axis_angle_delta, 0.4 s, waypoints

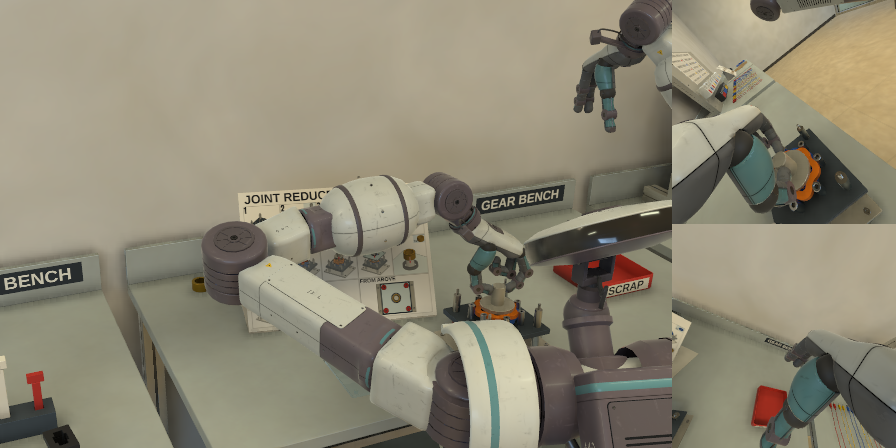R 720 -221 459, 0 0 -100, 100 0 0, 119, tips 21 -13 152, 30 130 154, 6 130 155. L 594 -3 120, 1 -4 -100, -14 99 -4, 14, tips 24 -34 133, 26 -81 136, 9 -56 79. Base. Camera -960 575 959, 91 -14 -39, -14 -99 2

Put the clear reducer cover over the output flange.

right position: -0.1 0.0 0.1; rotation: 0.35 0.94 0.02 0.2; middle: 0.0 0.0 0.0
left position: -0.4 2.2 3.4; rotation: 0.82 0.28 -0.49 0.9; gripper: 2.2; thumb: 0.0 0.7 0.0; index: -0.1 -0.8 -0.1; middle: 0.0 0.2 1.1
base: 0.0 0.0 0.0
